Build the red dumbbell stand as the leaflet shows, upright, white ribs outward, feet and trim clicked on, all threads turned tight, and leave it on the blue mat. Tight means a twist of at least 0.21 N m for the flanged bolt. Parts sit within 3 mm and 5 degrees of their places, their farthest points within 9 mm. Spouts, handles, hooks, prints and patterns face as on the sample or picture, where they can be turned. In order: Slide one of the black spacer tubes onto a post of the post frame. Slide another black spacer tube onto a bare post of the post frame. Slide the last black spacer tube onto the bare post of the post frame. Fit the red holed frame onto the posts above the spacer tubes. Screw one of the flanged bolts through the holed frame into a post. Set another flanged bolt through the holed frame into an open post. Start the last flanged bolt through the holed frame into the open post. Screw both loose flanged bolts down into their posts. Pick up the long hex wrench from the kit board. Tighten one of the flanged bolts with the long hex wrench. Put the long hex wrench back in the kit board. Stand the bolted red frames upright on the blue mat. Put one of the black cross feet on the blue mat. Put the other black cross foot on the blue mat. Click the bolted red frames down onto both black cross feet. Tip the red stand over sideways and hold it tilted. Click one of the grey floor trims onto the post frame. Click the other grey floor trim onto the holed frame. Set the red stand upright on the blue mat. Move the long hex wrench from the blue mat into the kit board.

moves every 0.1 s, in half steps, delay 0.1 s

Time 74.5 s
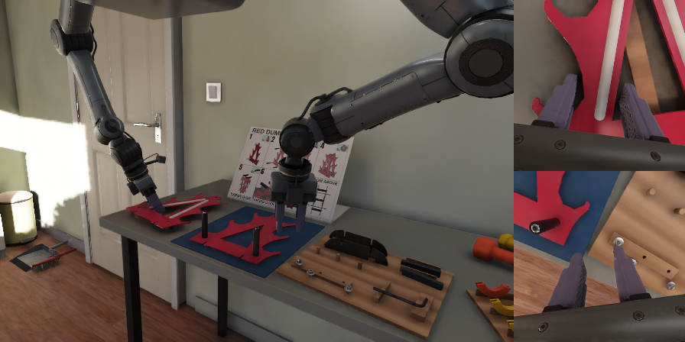C514 R525577422499600510600500503034e572487356 L422598505536591522553500415052e365467502

R532540490480502498500
R515544493488502500500
R503534498
R500520500
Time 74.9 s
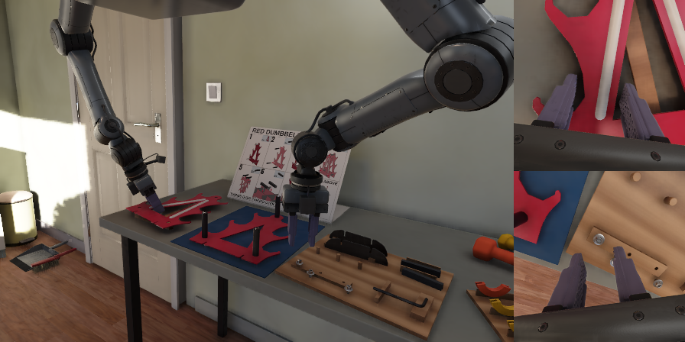C514 R529585421500600500600500501034e570490360 L422598505536591522553500415052e365467502

hold
R500502500
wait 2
L500500500500500500460
L500500500500500500460
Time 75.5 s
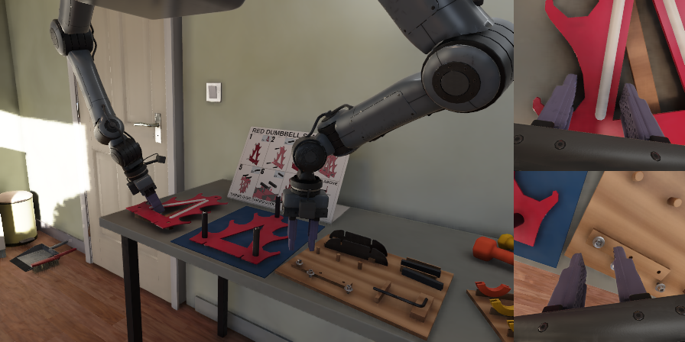C514 R529586420500600500600500501034e570490360 L422598505536591522553500415052e365467502

L500500500500500500460
L500500500500500500460
L500500500500500500461
hold
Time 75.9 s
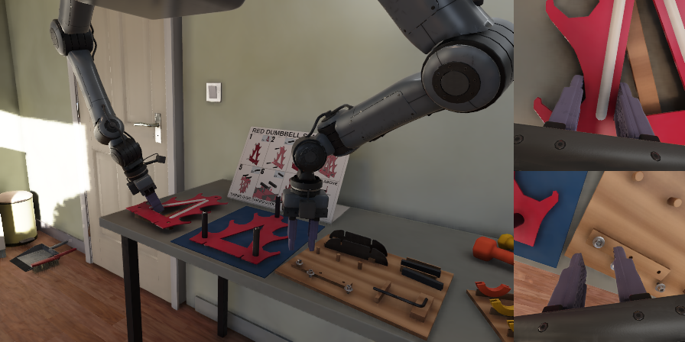C514 R529586420500600500600500501034e570490360 L422598505536591522553500415039e365467502

L500496500
L500488500
L502472499
L506452499
L513434494500498496500
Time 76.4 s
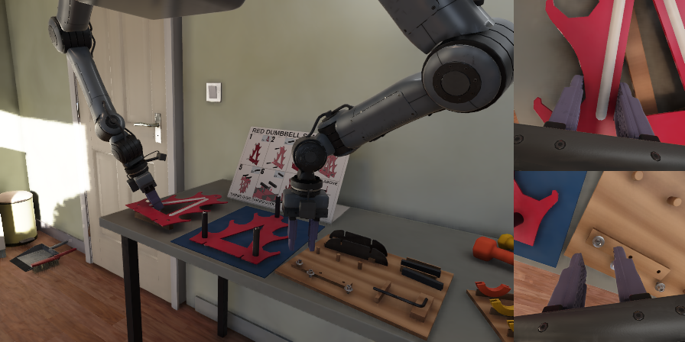C514 R529586420500600500600500501034e570490360 L422593505534591522553501415039e362463502

L522426487500496496500e475460501
R500500500 L535430477501496495500
L547438469499496494500
L558456460499494494500
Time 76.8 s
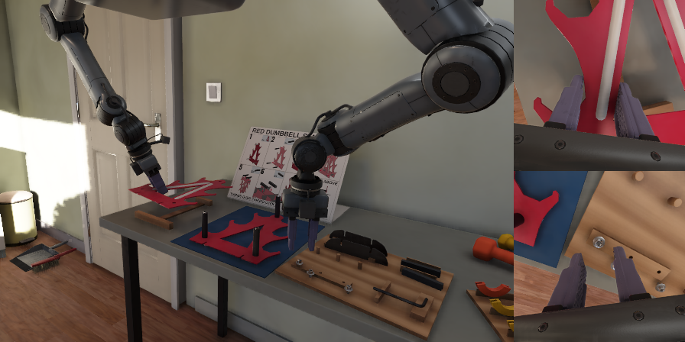C514 R529586420500600500600500501034e570490360 L429579500534591523555500417039e358456503

L569476456501494495500
L576492445500496496500
L581498444500496496500
L580500447500496493500e562556507
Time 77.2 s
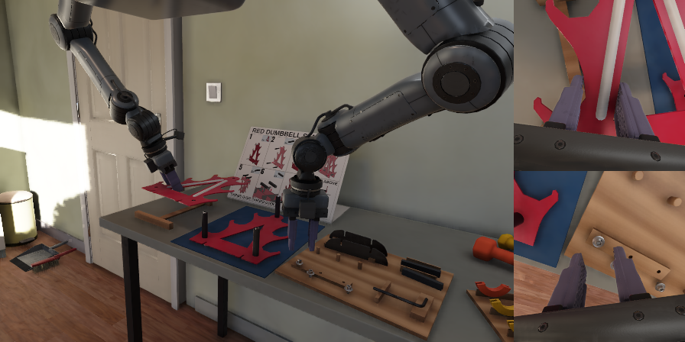C514 R529586420500600500600500501034e570490360 L445576489533591525559501419039e367466505

L579502445499496491500e563554504
L579502445498496492500e562556495
L578500444499496494500
L579500445499496494500
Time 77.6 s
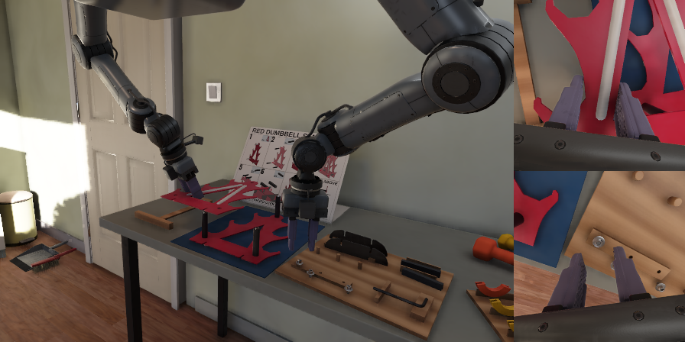C514 R529586420500600500600500501034e570490360 L462578476534590526563499422039e381478504

L578500448499496494500
L570500453500496496500
L558498460501496495500
L542498472
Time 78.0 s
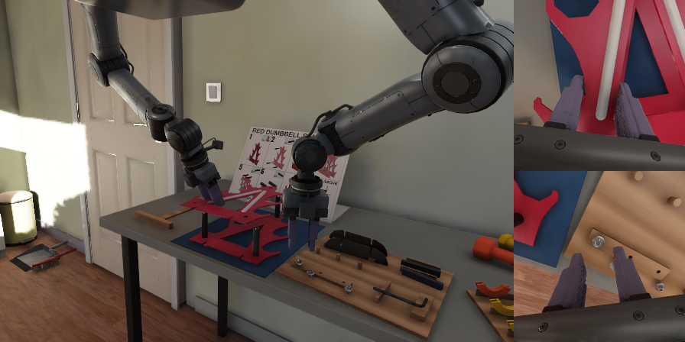C514 R529586420500600500600500501034e570490360 L477579466533590528566499425039e394489499

L527496483500500496500
L515496491
hold
L503496501501498495500
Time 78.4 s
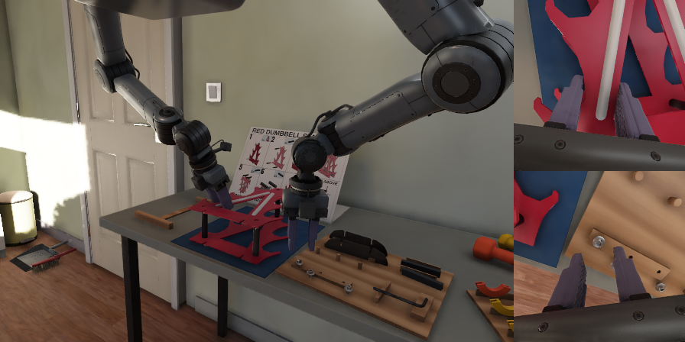C514 R529586420500600500600500501034e570490360 L481579463534590527566498425039e397491497

hold
hold
hold
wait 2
L507494503
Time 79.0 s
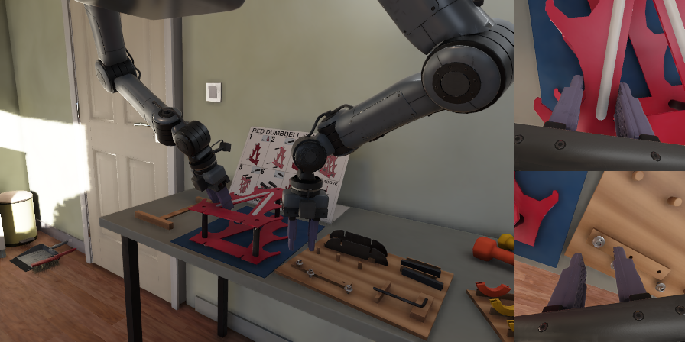C514 R529586420500600500600500501034e570490360 L481579463534590528566498425039e397491497

hold
hold
hold
L501500502502500499500
L501504502500502500500
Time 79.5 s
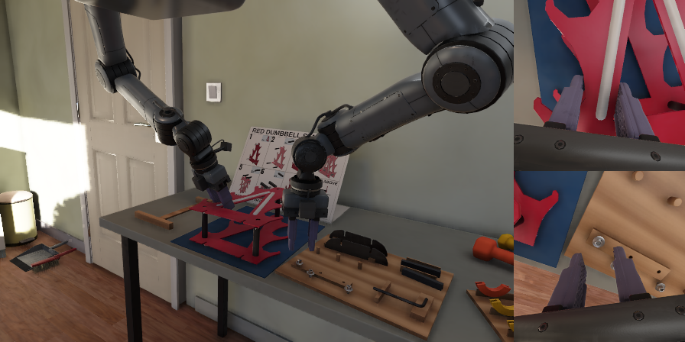C514 R529586420500600500600500501034e570490360 L481579463534590528566498425039e397492497

L500506500500502500500
L500504500500500500500
L503500501
hold
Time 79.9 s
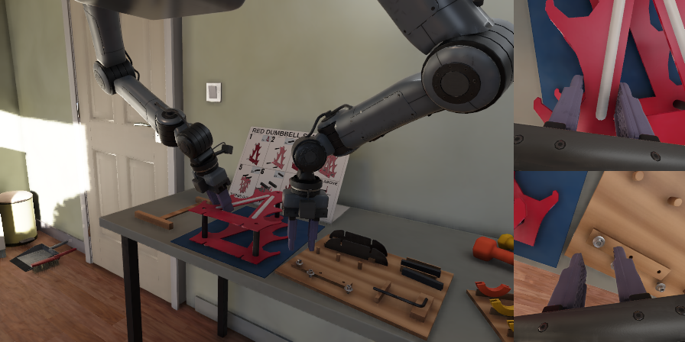C514 R529586420500600500600500501034e570490360 L481581463531591527566500425039e397493495

hold
hold
L503500501
L504504502
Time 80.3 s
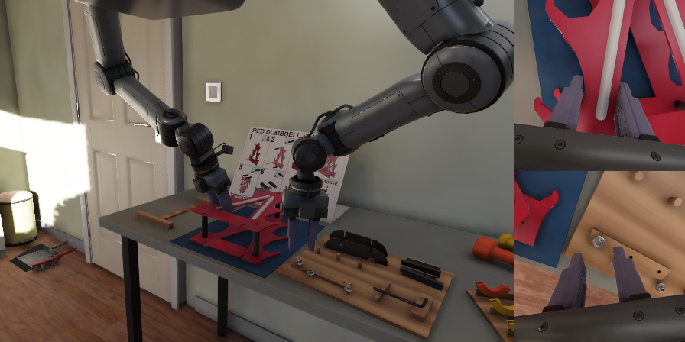C514 R529586420500600500600500501034e570490360 L481581464531591527566500425039e397493495

L504504502
L503502501
L500502500
L501502502
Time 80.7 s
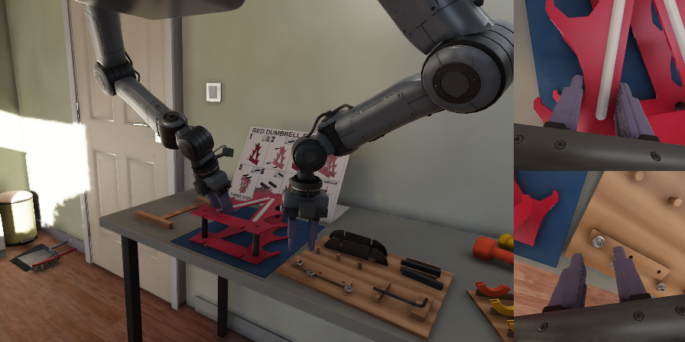C514 R529586420500600500600500501034e570490360 L481583464532591528566500425039e397493495

L503502501
L500502500
hold
hold
R500500500500500500490 L503506501499500503515
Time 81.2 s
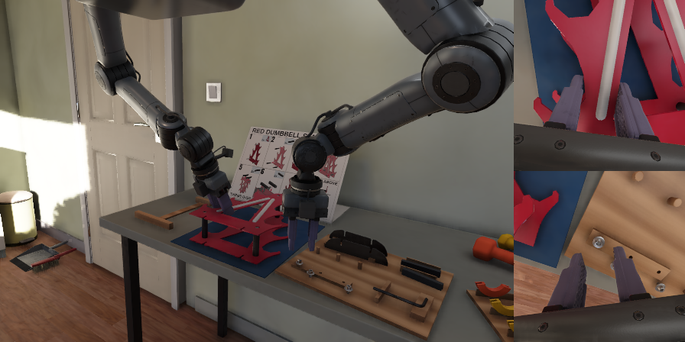C514 R529586420500600500600500501034e570490360 L481583464532591528566500425039e398493495

hold
hold
hold
hold
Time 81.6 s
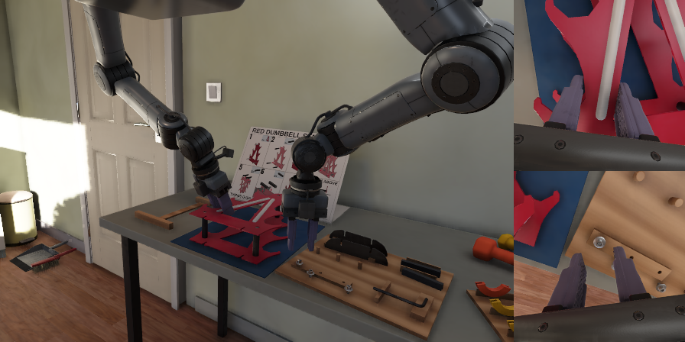C514 R529587420500600500600500501024e570490360 L481584464531591527566500425047e397493495

L500504500500500500500
hold
hold
R500504500 L500494500
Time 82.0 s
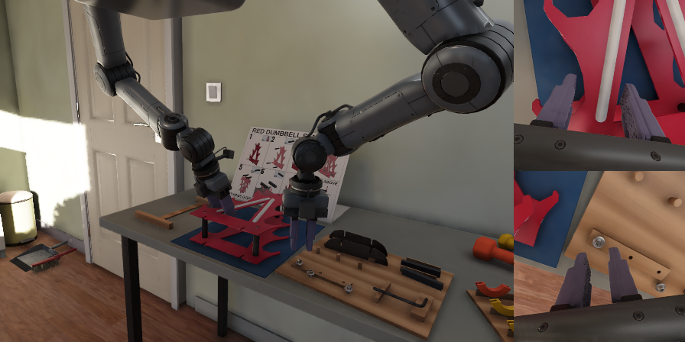C514 R529586420500600500600500501024e570490360 L481584464531591527566500425054e398494495

R501514502 L500482500
R500526504 L497466502
R500534507 L491448508
R499534505 L476446522502500499500
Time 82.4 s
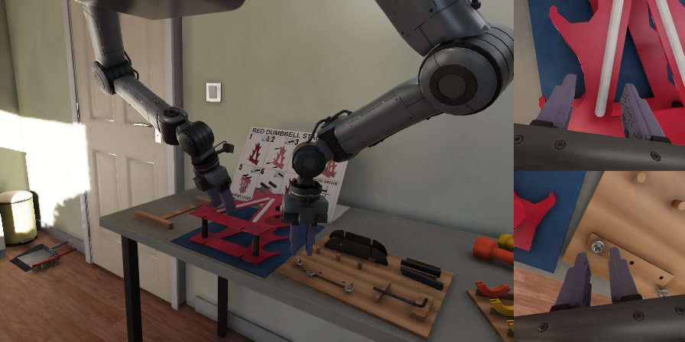C514 R529592421500600500600500501024e569492362 L481577464531591527566500425054e394491496

R499528505 L454458537
R499518505 L435470551502498499500
L425474562
L419476567502500496500
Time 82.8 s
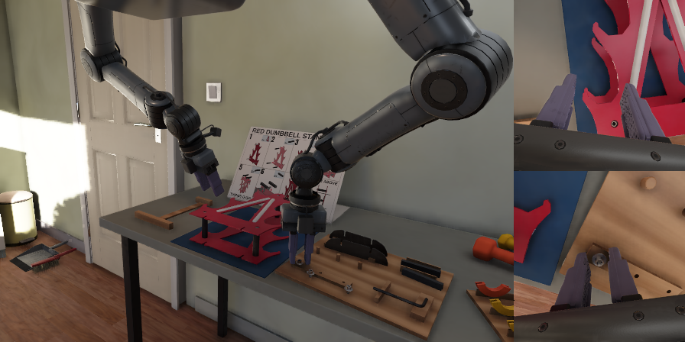C514 R529596422500600500600500502024e568493363 L468569475532590529567500425054e381480503

L417476568502500496500
L417474568
L418476566502498499500
L423478563503498498500
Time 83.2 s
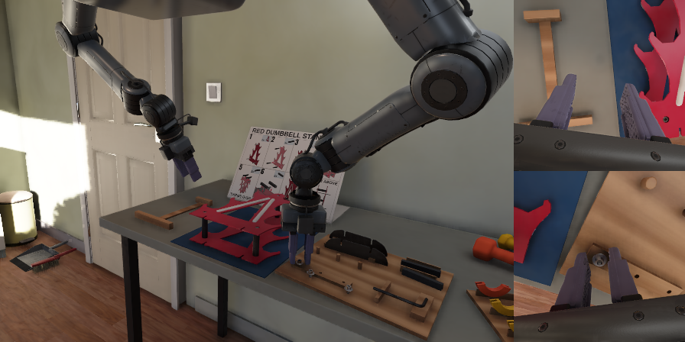C514 R529596422500600500600500501024e568493363 L449563490533589530567500426054e363463504

L432480557
L448484545501500497500
R502500499 L465490528
L480494514
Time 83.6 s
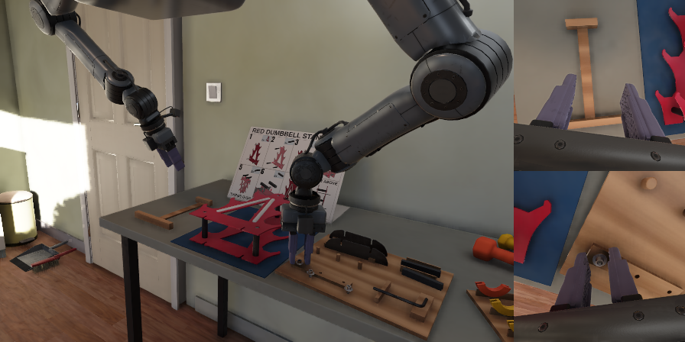C514 R529596422500600500600500501024e568493363 L437560500535589531567500426054e353451500

hold
L501500502
hold
hold
hold
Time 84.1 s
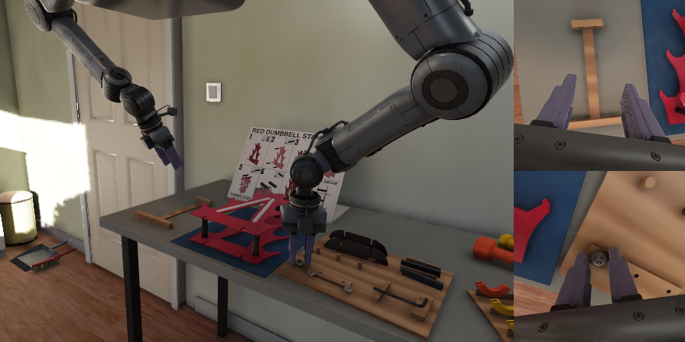C514 R529596422500600500600500501024e568493363 L436559501535588531567500426054e352450500

hold
L499502498
hold
L499500498
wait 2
R500500500500498500476
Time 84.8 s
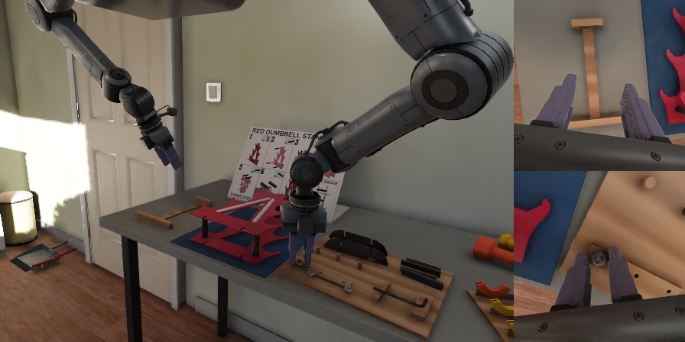C514 R529596422500600500600500501024e568493363 L436560500535588531567500426054e352450500

hold
hold
hold
hold
